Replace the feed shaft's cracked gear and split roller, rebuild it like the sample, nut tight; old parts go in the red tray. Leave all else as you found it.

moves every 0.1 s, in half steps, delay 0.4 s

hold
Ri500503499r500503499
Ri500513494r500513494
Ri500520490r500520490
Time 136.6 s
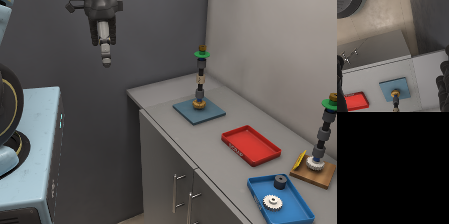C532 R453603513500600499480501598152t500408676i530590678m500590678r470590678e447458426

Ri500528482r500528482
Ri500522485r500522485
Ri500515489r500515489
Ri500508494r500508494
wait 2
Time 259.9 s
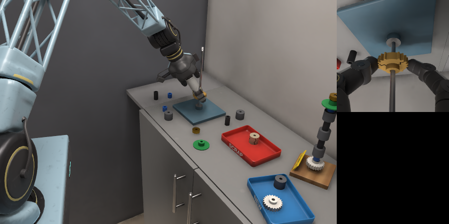C532 R532654537549586510480500598043t500465676i530609670m500532678r470610669e444521460

R507442499493502529500e552480469
R510448499492502543500r500496502e573494475
R510452499491500552500e579510485
R511448501490500556500t500507498r500496502e589526493
R511448501488500560500e602544500
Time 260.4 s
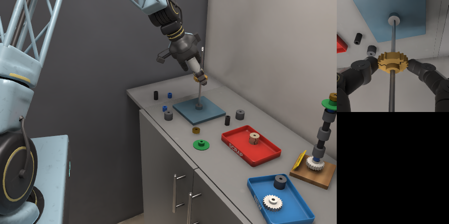C532 R532636537545589509480501598043t500465676i530605672m500532678r470603673e445512452

R511450501488500560500e610560504
R508448501491500552500r500498501e598558501
R507446499e563532494
R502442499500500506500
R495438497504500483500
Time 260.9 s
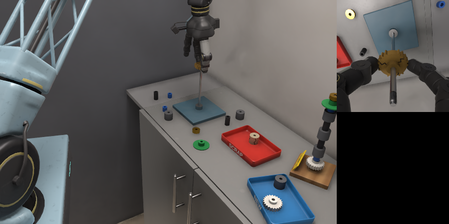C532 R533624537503600500480501598043t500466676i530604672m500532678r470599675e464515449

R493438498506500474500
R493442498503500479500
R499454493502494490500
R500476479500480497500
R499490456500462500500
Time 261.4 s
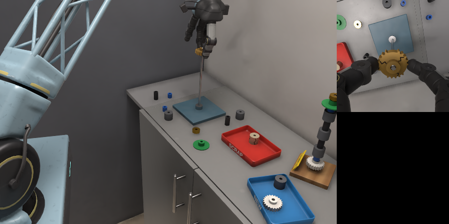C532 R534612538490599498480500598043t500466676i530604672m500532678r470597676e474518447

R497500434500442500500
R503506416499426498500
R508514407499420498500
R516526408500424500500e511464441
R532546418498438501500
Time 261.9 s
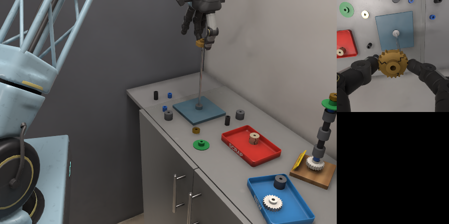C532 R533602532500600500463500593043t500466676i530604672m500532678r470597676e468508440

R544562428498454501500
R553574442498476501500
R555582448500492500500
R555584451499502498500
R554582449499508498500
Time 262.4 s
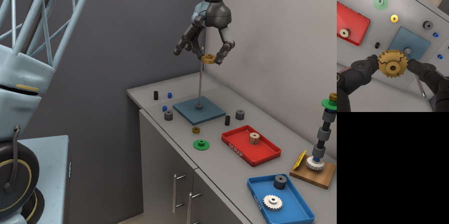C532 R537609511500600500416500554043t500466676i530604672m500532678r470597676e471498426

R551580446500512500500
R550580445502516499500
R549580443502518499500e535526504
R547580444500518500500e535528507
R545582448500518500500
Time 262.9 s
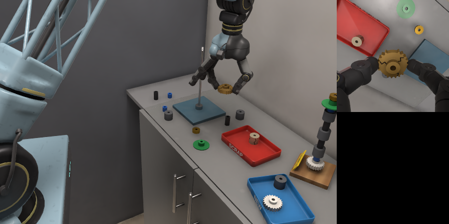C532 R551630497499600499414500551043t500466676i530604672m500532678r470597676e481503424

R538578455500514500500
R524564469502510499500
R510544487
R503520497
R500506500499500498500
